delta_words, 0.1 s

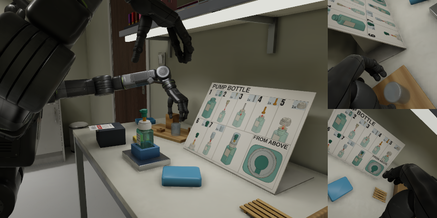R -10 -13 567, 0 100 0, 92 0 40, 96, tips 15 -12 123, 21 106 124, 4 106 125, -13 107 122, -28 104 102. L 56 249 1089, -1 100 1, -67 -1 74, 54, tips 15 -12 125, 24 -81 126, 6 -81 125, -10 -40 66, -22 -39 60. Base. Camera 347, 0 19 98, 100 1 0

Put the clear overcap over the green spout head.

R right 0 tipaway 0 L left 1 down 8 tipaway 0 close 1t500499500i500500500m500501500r500500500l500500500 B500500500
